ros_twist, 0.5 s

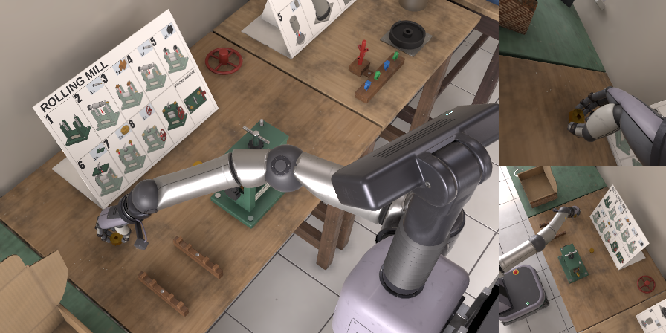R 642 120 30, 0 0 -100, 87 50 0, 23, tips 13 22 104, 18 58 105, 3 58 105, -10 53 102. Base. Camera -21 465 1241, 37 -46 -81, -78 -63 0

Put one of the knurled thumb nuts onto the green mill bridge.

twist: {linear: {x: 0.000, y: -0.094, z: 0.202}, angular: {x: -0.09, y: -0.19, z: 0.64}}
gripper: {position: 0.008}
thumb: {thumb_x: 0.002, thumb_y: 0.004, thumb_z: -0.002}
index: {index_x: 0.000, index_y: 0.000, index_z: 0.000}
middle: {middle_x: 0.002, middle_y: -0.002, middle_z: -0.002}
ring: {ring_x: 0.000, ring_y: 0.000, ring_z: 0.000}
cmd_vel: {linear: {x: 0.000, y: 0.000}, angular: {z: 0.000}}
